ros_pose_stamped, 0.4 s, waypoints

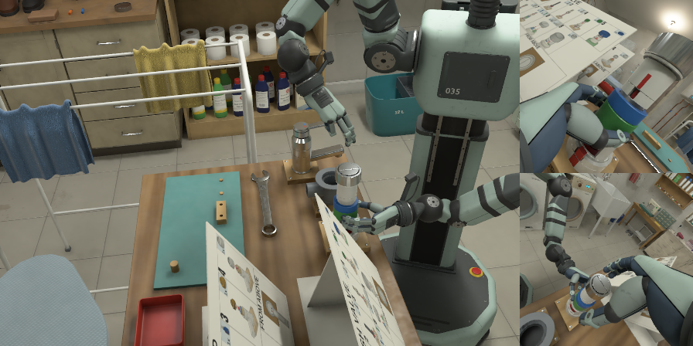R 357 -283 292, -19 18 -96, 69 73 0, 72, tips 12 -3 104, 20 82 105, 5 82 105, -8 34 56. L 407 -240 96, -11 -99 0, -99 11 -4, 51, tips 14 -7 105, 20 -70 105, 5 -70 105, -8 -36 46. Base. Camera 1326 -134 950, -74 -26 -62, -29 95 -6
right_pose: {position: {x: 0.3571, y: -0.2827, z: 0.2920}, orientation: {x: -0.367, y: -0.921, z: -0.049, w: 0.123}}
right_gripper: {position: 0.0722}
right_thumb: {thumb_x: 0.0123, thumb_y: -0.0029, thumb_z: 0.1040}
right_index: {index_x: 0.0202, index_y: 0.0820, index_z: 0.1052}
right_middle: {middle_x: 0.0054, middle_y: 0.0820, middle_z: 0.1050}
right_ring: {ring_x: -0.0082, ring_y: 0.0339, ring_z: 0.0556}
left_pose: {position: {x: 0.4067, y: -0.2398, z: 0.0960}, orientation: {x: 0.462, y: -0.536, z: 0.483, w: 0.515}}
left_gripper: {position: 0.0506}
left_thumb: {thumb_x: 0.0138, thumb_y: -0.0071, thumb_z: 0.1047}
left_index: {index_x: 0.0198, index_y: -0.0704, index_z: 0.1051}
left_middle: {middle_x: 0.0050, middle_y: -0.0703, middle_z: 0.1053}
left_ring: {ring_x: -0.0084, ring_y: -0.0359, ring_z: 0.0464}
base: {forward: 0.0000, left: 0.0000, turn_left: 0.000}

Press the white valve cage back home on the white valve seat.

right_pose: {position: {x: 0.3566, y: -0.2818, z: 0.2924}, orientation: {x: -0.367, y: -0.921, z: -0.049, w: 0.123}}
right_gripper: {position: 0.0736}
right_thumb: {thumb_x: 0.0114, thumb_y: -0.0037, thumb_z: 0.1040}
right_index: {index_x: 0.0202, index_y: 0.0822, index_z: 0.1051}
right_middle: {middle_x: 0.0054, middle_y: 0.0822, middle_z: 0.1050}
right_ring: {ring_x: -0.0080, ring_y: 0.0338, ring_z: 0.0549}
left_pose: {position: {x: 0.4068, y: -0.2392, z: 0.0816}, orientation: {x: 0.462, y: -0.537, z: 0.483, w: 0.515}}
left_gripper: {position: 0.0359}
left_thumb: {thumb_x: 0.0144, thumb_y: -0.0480, thumb_z: 0.0927}
left_index: {index_x: 0.0187, index_y: -0.0494, index_z: 0.1015}
left_middle: {middle_x: 0.0046, middle_y: -0.0503, middle_z: 0.1002}
left_ring: {ring_x: -0.0084, ring_y: -0.0355, ring_z: 0.0468}
base: {forward: 0.0000, left: 0.0001, turn_left: 0.000}
